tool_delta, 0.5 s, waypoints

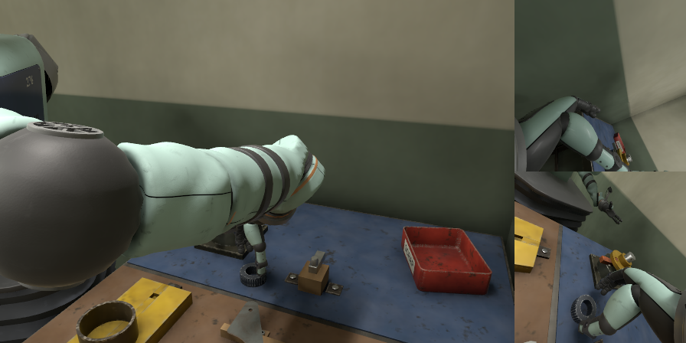R -16 354 526, 1 100 1, -36 0 93, 53, tips 13 6 105, 20 72 106, 5 72 106. L -297 290 846, 68 -31 -67, -73 -24 -63, 81, tips 13 10 103, 18 -89 104, 3 -90 105. Camera 394, -1 37 93, 100 3 0

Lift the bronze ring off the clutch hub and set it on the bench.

R503542419497486479501t500500500i500501500m500500500 L500500500500500500500t500500500i500500500m500500500
